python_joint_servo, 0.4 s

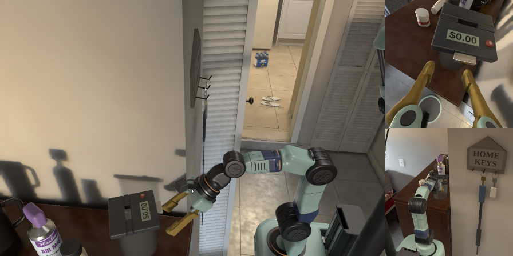R joints -7 -12 108 15 40 -20, 396 78 1417, 67 25 -70, 33 -94 -2, 60. Torso joints 985. Camera 282 557 2077, 9 -80 -60, -99 -11 0
arm.servo_j([-0.118, -0.213, 1.892, 0.268, 0.694, -0.351])
arm.gripper.move(0.060)
torso.move(0.985)

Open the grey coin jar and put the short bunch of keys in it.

arm.servo_j([0.032, -0.255, 2.091, 0.832, 0.492, -1.002])
arm.gripper.move(0.020)
